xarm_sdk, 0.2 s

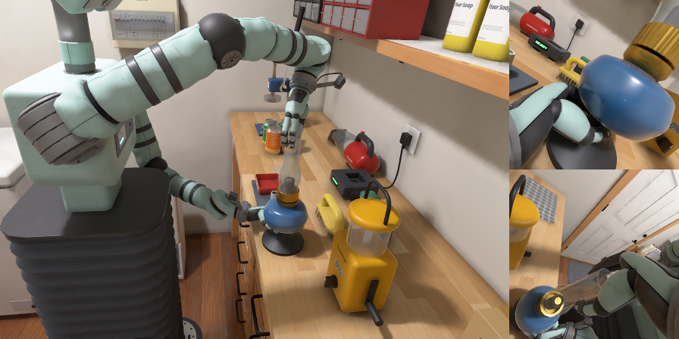R 481 -86 318, 0 1 -100, -59 -81 -1, 42, tips 13 12 105, 20 67 106, 5 67 105. L 480 -83 45, 50 -85 -17, -86 -50 -1, 29, tips 12 -19 104, 16 -59 105, 3 -62 105. Base. Camera 283 -778 622, 13 87 -48, 99 -13 4
right.set_servo_cartesian([480.7, -86.0, 318.4, -179.5, 0.1, -35.8])
right.set_gripper_position(446)
right.move_thumb(13.1, 11.7, 104.5)
right.move_index(20.0, 66.7, 105.5)
right.move_middle(5.0, 66.5, 105.2)
left.set_servo_cartesian([479.9, -83.2, 45.3, -177.9, -80.5, -61.8])
left.set_gripper_position(308)
left.move_thumb(12.1, -18.5, 104.1)
left.move_index(16.1, -58.9, 105.1)
left.move_middle(3.3, -61.7, 105.1)
base.move(0.0, 0.0, 0.0)

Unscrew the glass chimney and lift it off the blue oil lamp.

right.set_servo_cartesian([481.1, -86.4, 318.2, -179.8, 0.3, -63.4])
right.set_gripper_position(448)
right.move_thumb(13.1, 11.4, 104.5)
right.move_index(20.2, 66.9, 105.6)
right.move_middle(4.9, 66.7, 105.2)
left.set_servo_cartesian([480.2, -83.1, 44.6, -179.4, -80.4, -60.4])
left.set_gripper_position(148)
left.move_thumb(17.1, -50.5, 91.1)
left.move_index(16.6, -38.1, 98.1)
left.move_middle(3.4, -51.8, 102.2)
base.move(0.0, 0.2, 0.0)
